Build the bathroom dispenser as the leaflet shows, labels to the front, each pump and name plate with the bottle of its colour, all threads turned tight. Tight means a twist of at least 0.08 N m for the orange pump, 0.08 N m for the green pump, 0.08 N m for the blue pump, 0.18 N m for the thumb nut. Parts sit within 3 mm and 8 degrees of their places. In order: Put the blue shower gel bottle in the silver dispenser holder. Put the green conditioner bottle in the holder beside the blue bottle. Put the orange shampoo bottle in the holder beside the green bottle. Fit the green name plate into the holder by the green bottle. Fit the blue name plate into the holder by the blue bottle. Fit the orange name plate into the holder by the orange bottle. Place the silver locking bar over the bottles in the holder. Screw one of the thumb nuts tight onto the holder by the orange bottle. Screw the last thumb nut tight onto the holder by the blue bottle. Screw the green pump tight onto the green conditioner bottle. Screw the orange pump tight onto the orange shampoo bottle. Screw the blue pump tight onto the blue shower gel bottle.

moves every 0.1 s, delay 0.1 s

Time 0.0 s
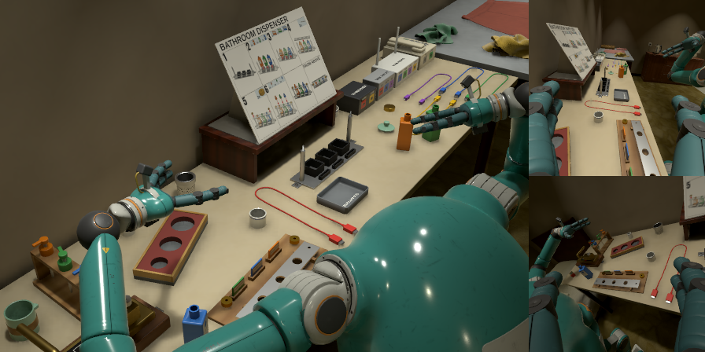C533 R590654545404529499512543590126t500425646i512574647m488574647e663705569 L466660502560506580580495440126t500575645i512426647m488426647e454684390

hold
R500497500 L500497500e499505503
R501491499e498492501 L500491499e498512508
R501484499e496485502 L501483499501500501500e497512512
R500478499501500501500e496479502 L501476499e497506515
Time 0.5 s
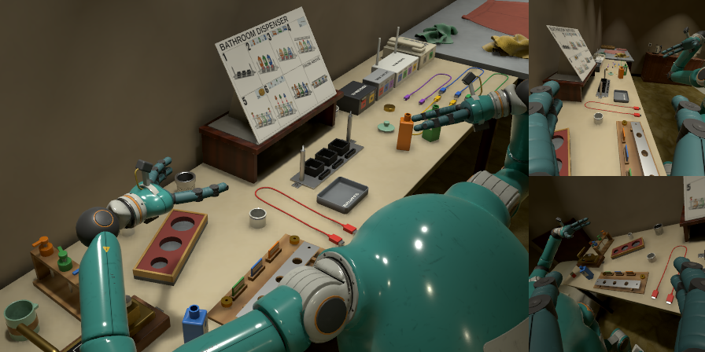C533 R591651544404529499512543590126t500425646i512574647m488574647e663703569 L466658502560506580580495440126t500575645i512426647m488426647e454687392

R500474499e498474501 L501472499e497500516
R501474499e499475500 L500474499e498495513
R501478499e498479498 L500478499e500492510
R501479500e498481497 L500478499501500500500e501491509
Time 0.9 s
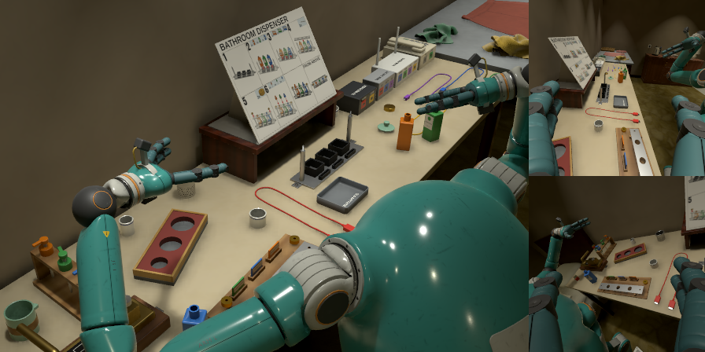C533 R591639544404528499511542590126t500425646i512574647m488574647e662693570 L466646501560506580580496440126t500575645i512426647m488426647e453687398

R500479500e498480497 L500478500e502490510
R500480500e498482496 L500480500e502489510
R500482500e498484494 L500481500e503489509
R500484501e498486492 L499483501e505491510
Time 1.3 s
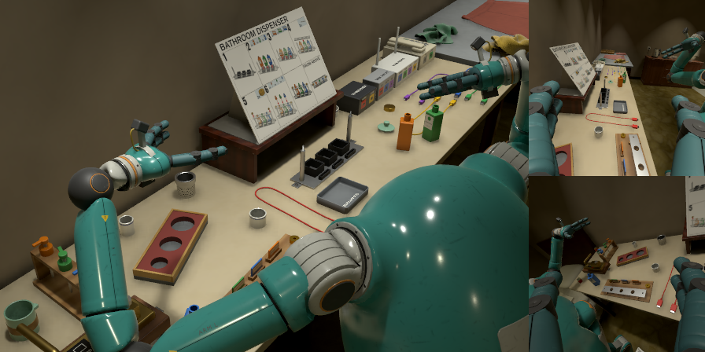C533 R591630544404528499511542590126t500425646i512574647m488574647e661684568 L466636501560505580580496440126t500575645i512426647m488426647e453683402

R499488502e497491490 L499490502499499500500e507493510
R498497503499500499500e498497491 L498499503498499499500e507500510
R498502503 L498504502498500499500e503504507
hold
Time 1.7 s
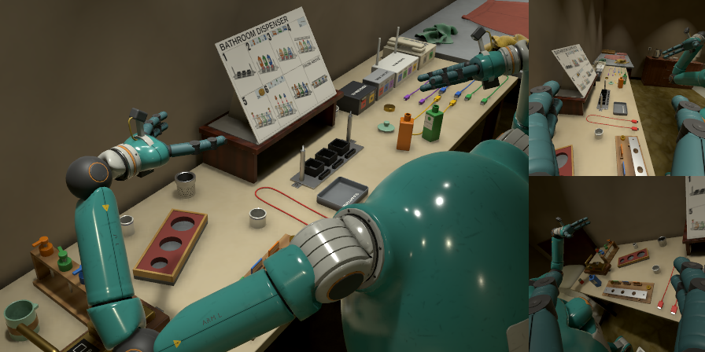C533 R590627545404529498511543590126t500425646i512574647m488574647e660680565 L466634502560506580580494440126t500575645i512426647m488426647e456680407

R500498499500501500500
hold
Rt500501500i500499500m500499500
R494494504501499498500t500510500i500490500m500490500
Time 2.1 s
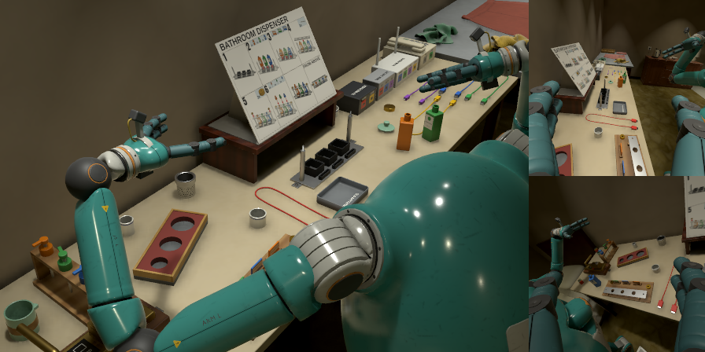C533 R590627545404529499512543589126t500425646i512574647m488574647e660680565 L466634502560506580580494440126t500575645i512426647m488426647e456681408

R486487509503499495500t500512500i500488500m500488500
R475485511506497489500t500511499i500489499m500489499
R465487511508495483500t500508499i500490499m500490499
R463491509509494482500t500506500i500489500m500489500
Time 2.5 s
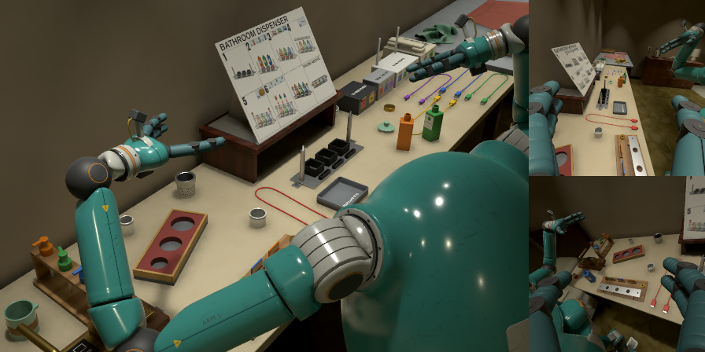C533 R582622548409541497513536593105t500438646i512560647m488560647e662669568 L466634502560506580580494440126t500575645i512426647m488426647e456681408

R470497506509495486500t500505500i500488500m500488500e510442499
R477502503508495490500t500506500i500488500m500488500e509456495
R480504502507495491500t500507500i500488500m500488500e503462496
R480504502507495492500t500508500i500495500m500495500e499463496
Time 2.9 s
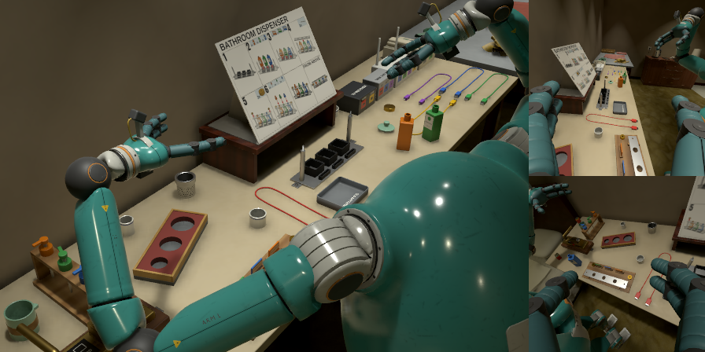C533 R570622550420560497512521597083t500446646i512546647m488546647e666643569 L466634502560506580580494440126t500575645i512426647m488426647e456681408

R479503502508495492500t500509500i500495500m500495500e497461496
R478507501509493491500t500509500e484472505
R476509500511491491500t500499500
R473513500511490491500t500509499i500490499m500490499
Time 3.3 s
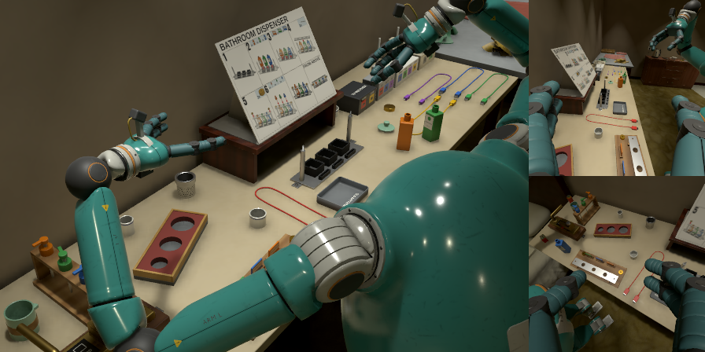C533 R561624551429570498504507600067t500456646i512540647m488540647e663628569 L466633502560506580580495440126t500575645i512426647m488426647e456681407

R470514499512489490500t500504500i500499500m500499500
R464519497517484488500t500511499i500494499m500494499
R458525495522479486500t500501500i500504500m500504500
R457529494523476486500t500499500
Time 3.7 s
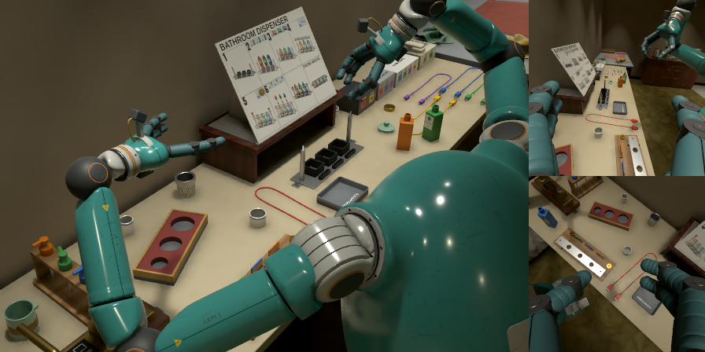C533 R547632550442581501482485597055t500463645i512535646m488535646e639627578 L466634502560506580580494440126t500575645i512426647m488426647e456681407

R460531494523475487500i500504501m500504501
R464532494523474488500
R466533492523472488500
R469534491523471488500
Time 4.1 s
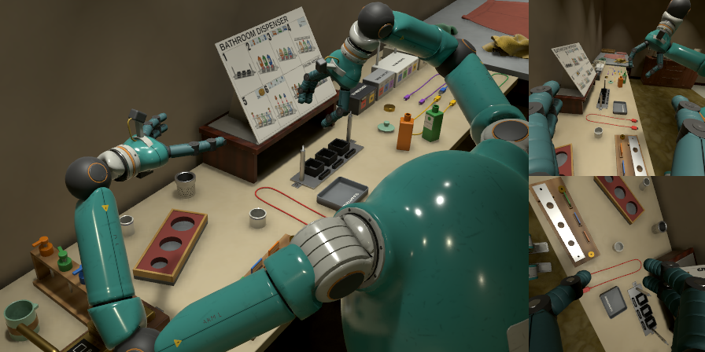C533 R530646548456589512442462572061t500460645i512539647m488539647e613627580 L466634502560506580580494440126t500575645i512426647m488426647e456681407

R472534491522470489500
R476535491522470489500
R480537490522470488500
R483537489522469488500
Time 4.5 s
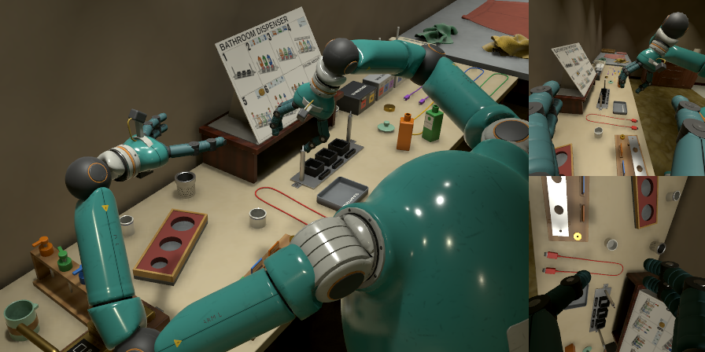C533 R518661544464590525413458525061t500460645i512539647m488539647e596630577 L466634502560506580580494440126t500575645i512426647m488426647e456681407

R486538488521469487500
R491541487521470487500
R496543486521471487500e478504491
R503545484519474488500e479496490
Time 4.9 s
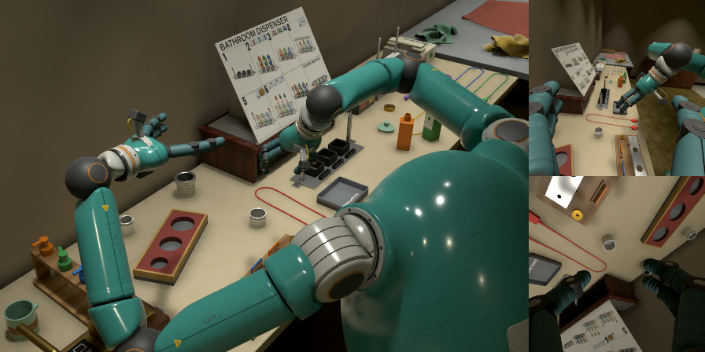C533 R513679539467586538407477471061t500460645i512539647m488539647e584633573 L466634502560506580580494440126t500575645i512426647m488426647e456681407

R508545484516478489500e480499489
R509536487511485492500
R508527490505493495500
R505515495501498498500
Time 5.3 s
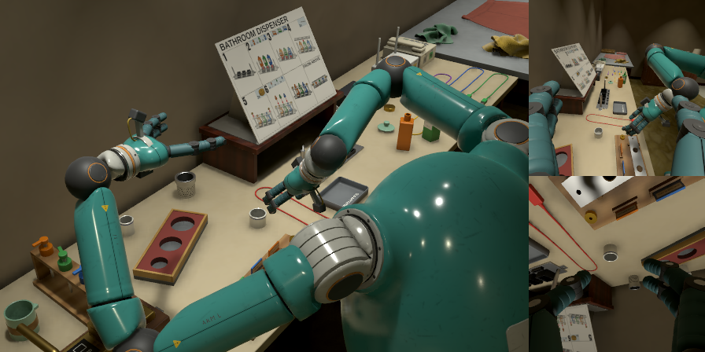C533 R516696533467582547418499443061t500460645i512539647m488539647e576633568 L466633502560506580580495440126t500575645i512426647m488426647e456681408

hold
hold
R500500500500500500500
B500500503
B500500511
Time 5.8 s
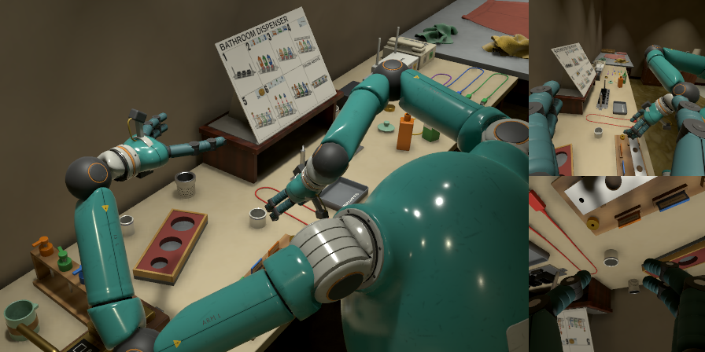C533 R517698533467582547418500443061t500460645i512539647m488539647e575635568 L466634502560506580580495440126t500575645i512426647m488426647e456681408

B500500522
B500500534
B500500544
B500500553
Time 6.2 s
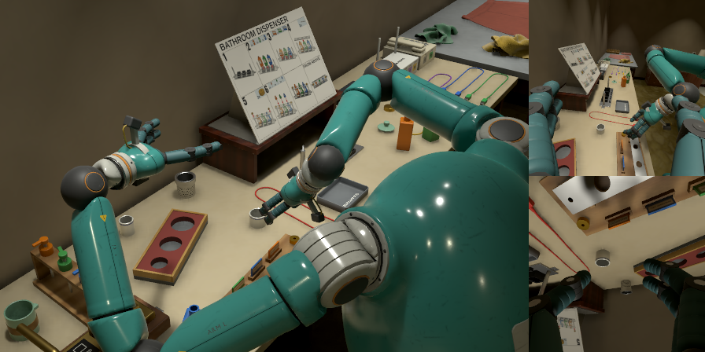C533 R512698528464582545422500438061t500460645i512539647m488539647e568635567 L463634495555506583584494445126t500575645i512426647m488426647e459681400

B499500561
B499500567
B500500572
B500500576
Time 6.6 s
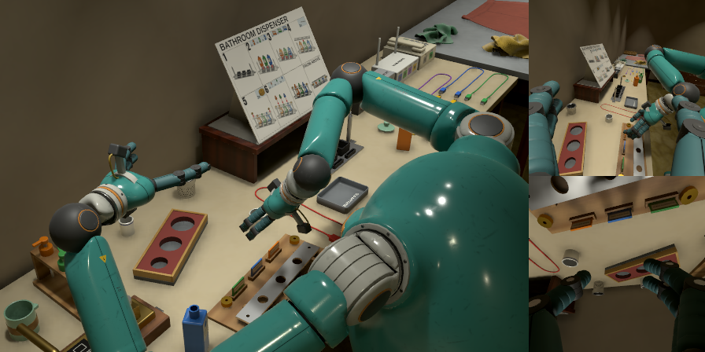C533 R500698514457582538434500425061t500460645i512539647m488539647e548635562 L458634473539506592592494461126t500575645i512426647m488426647e471681378

B500500578
B500500578
B499500577
B499500574
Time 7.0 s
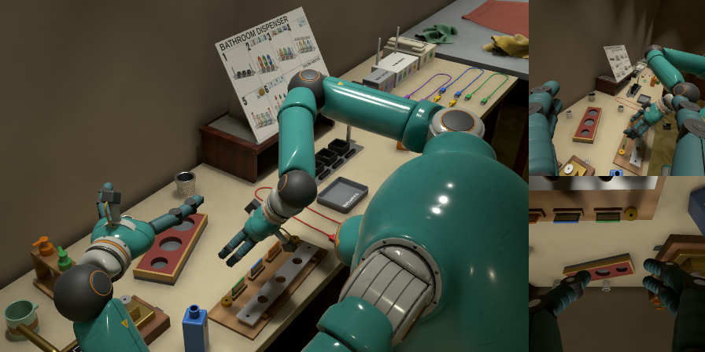C533 R488698494449582527454500411061t500460645i512539647m488539647e524635551 L457634443517506598599494484126t500575645i512426647m488426647e492681355

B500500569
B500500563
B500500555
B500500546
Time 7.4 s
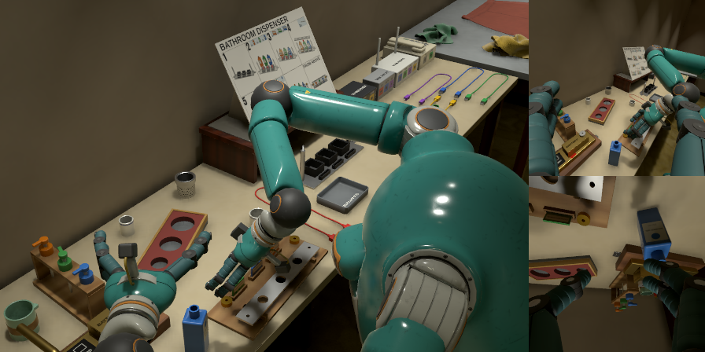C533 R483698473445582515473500404061t500460645i512539647m488539647e505635537 L463634417495506600600494505126t500575645i512426647m488426647e516681338

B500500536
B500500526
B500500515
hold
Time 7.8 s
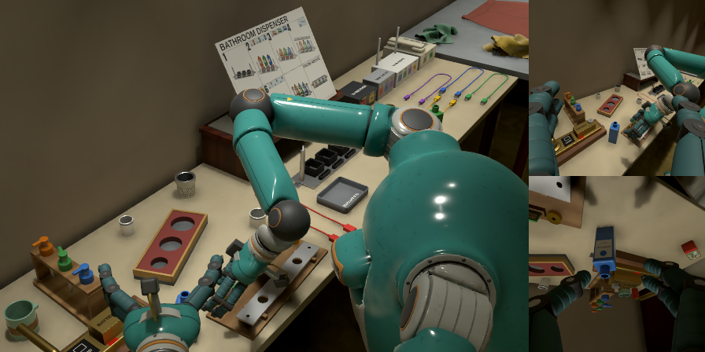C533 R481698461443582509485500401061t500460645i512539647m488539647e496635527 L468634403484506598598495517126t500575645i512426647m488426647e530681331

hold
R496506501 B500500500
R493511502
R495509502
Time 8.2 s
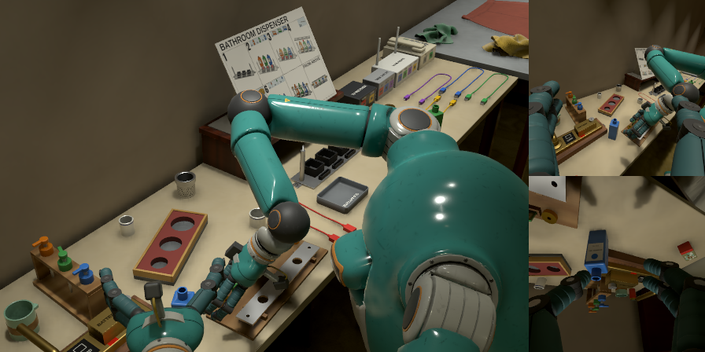C533 R481699460443582508486500401061t500460645i512539647m488539647e495636527 L468634402483506598598495517126t500575645i512426647m488426647e531681330

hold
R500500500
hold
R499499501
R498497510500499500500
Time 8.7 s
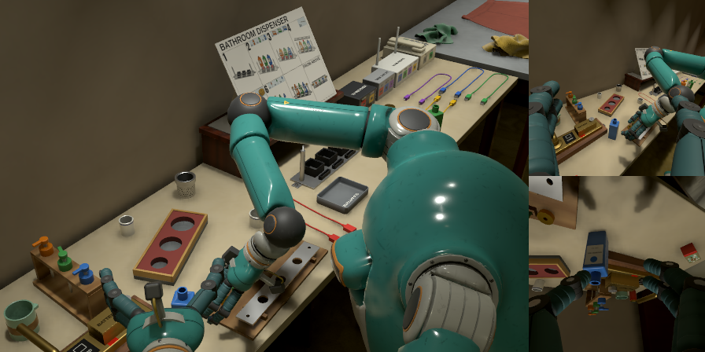C533 R479701461443582508486500401061t500460645i512539647m488539647e495637527 L469634402483506598598495518126t500575645i512426647m488426647e531681330

R496494520500498499500
R493493528500497499500
R491495529500497500500
R489503520500497501500
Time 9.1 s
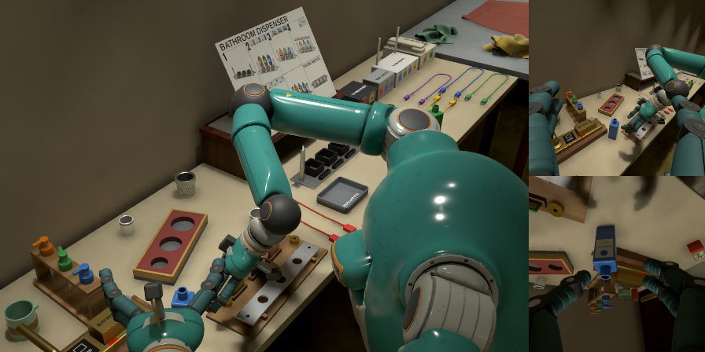C533 R477699468444582506489500401061t500460645i512539647m488539647e497635536 L468633402483506598598495518126t500575645i512426647m488426647e531681330

R489510509
R494509502
hold
hold
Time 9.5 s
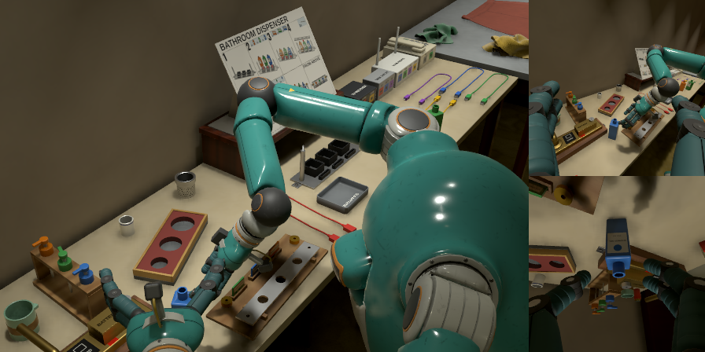C533 R473702473443582505491500400061t500460645i512539647m488539647e499636543 L468634402483506598598494518126t500575645i512426647m488426647e531681330

R500500500
R499502500
R494508500
R490516500
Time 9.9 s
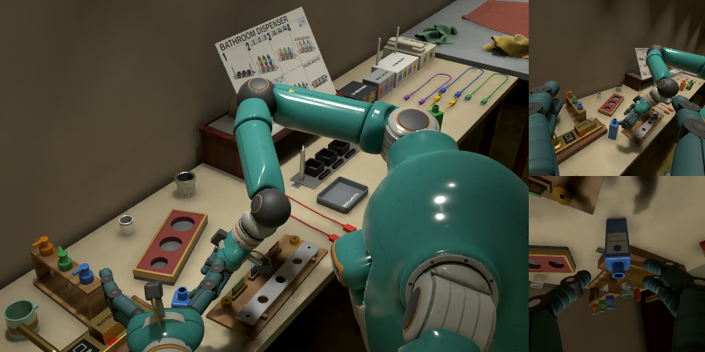C533 R473702473443582505491500400061t500460645i512539647m488539647e499636543 L469634402483506598598495518126t500575645i512426647m488426647e531681330

R487520500
R486521501
R486520502
R488517502t500504500i500496500m500496500
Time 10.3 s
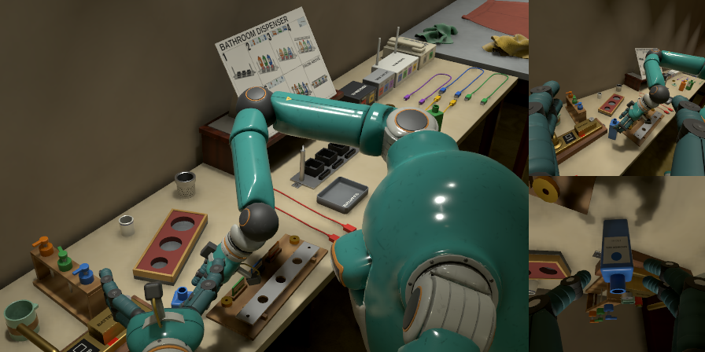C533 R467711473443582505491500400061t500460645i512539647m488539647e499641542 L468634402483506598598494518126t500575645i512426647m488426647e531681330

R494510501t500512500i500488500m500488500
Rt500512500i500488500m500488500
Rt500512500i500488500m500488500
Rt500503499i500497499m500497499
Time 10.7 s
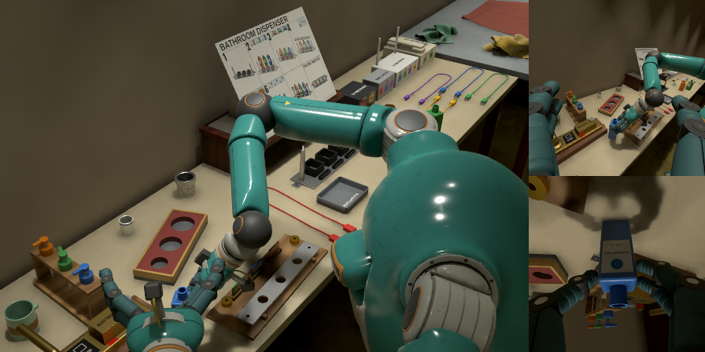C533 R465715474443582505491500400041t500471645i512529647m488529647e499644542 L468633402483506598598495518126t500575645i512426647m488426647e531681330

Rt500507498i500495498m500495498
R499500500t500513496i500491497m500491497
Rt500515495i500489497m500489497
R500497500t500515495i500488497m500488497
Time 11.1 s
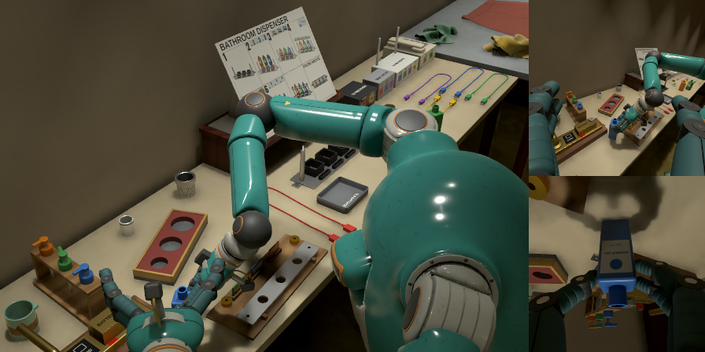C533 R464715474443582505491500400037t500473645i512527646m488527646e499644542 L468634402483506598598494518126t500575645i512426647m488426647e531681330

R500487500t500515496
R500476500t500514496
R500467499500501500500
R500459499
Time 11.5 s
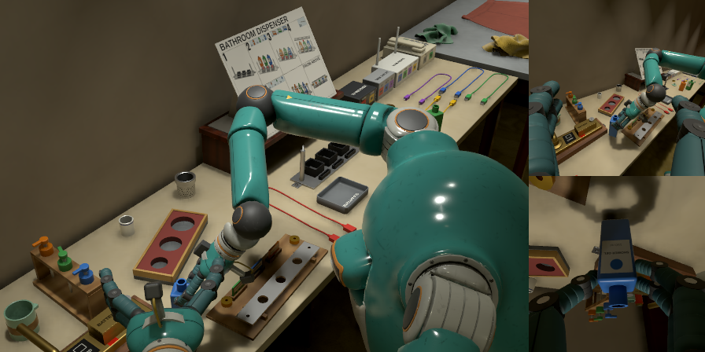C533 R465708474443582505491500400037t500473645i512527646m488527646e499640543 L468634402483506598598495518126t500575645i512426647m488426647e531681330

R503447500500502500500
R507438501500503499500
R515436502
R523441503500502500500
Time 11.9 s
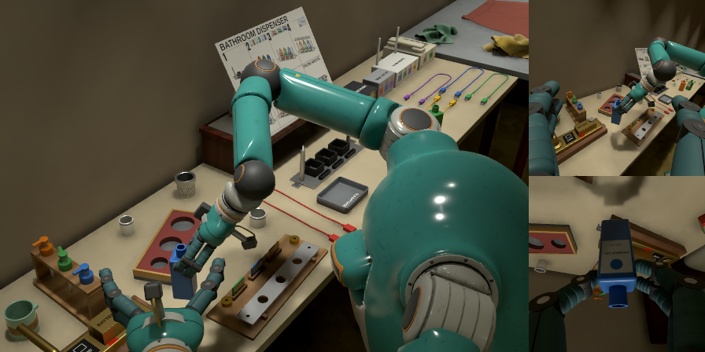C533 R467684474443582507488500401037t500473645i512527646m488527646e501626544 L468633402483506598598495518126t500575645i512426647m488426647e531681330

R532457505500504500500
R538475507500508500500
R540495508500518500500e501482484
R540512509500529499500e495485470
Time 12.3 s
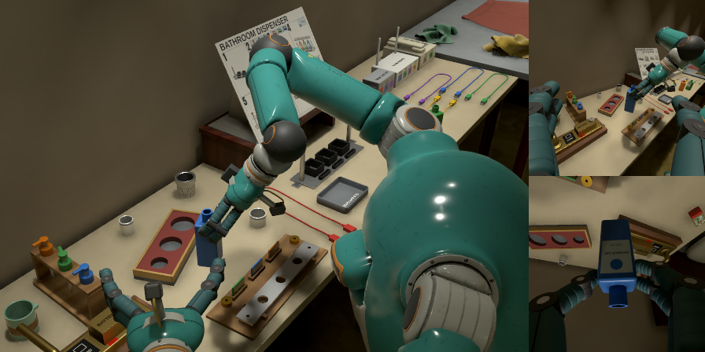C533 R479668477443582510482500402037t500473645i512527646m488527646e506613545 L469634402483506598598494517126t500575645i512426647m488426647e531681330

R533522509501537499500e487500463
R524525509501541499500e485511464
R515524508500544500500
R509522507500544500500
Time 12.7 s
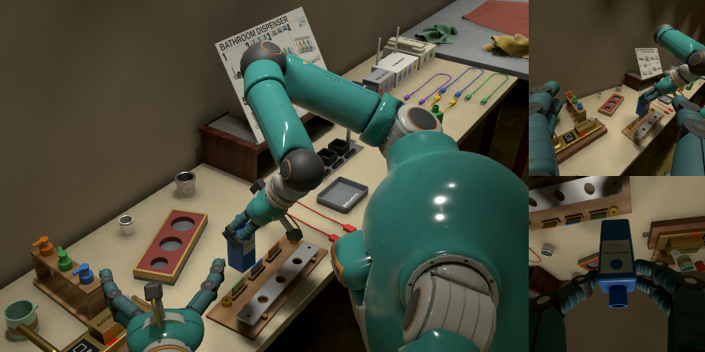C533 R495677482459582540430500428037t500473645i512527646m488527646e502612532 L468634402483506598598494518126t500575645i512426647m488426647e531681330

R505520506500544499500
R502518507500544500500
R500517507501544500500e496513499
R498515507501544500500e497512504
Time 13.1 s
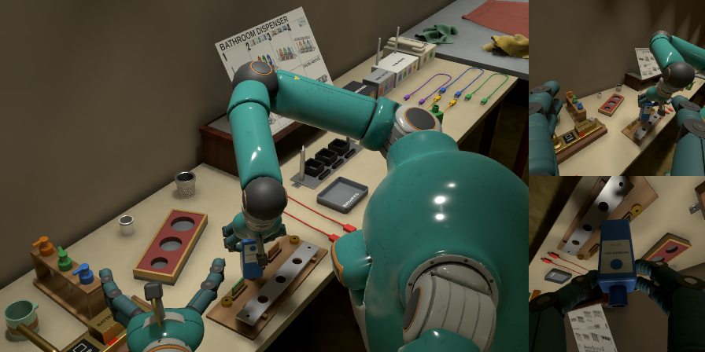C533 R497685485493582557401500487037t500473645i512527646m488527646e498619525 L468634402483506598598494518126t500575645i512426647m488426647e531681330

R496512507500544501500e498512510
R494511508500544501500e500512516
R493509508500543501500e502510519
R493509508500543500500e503509522
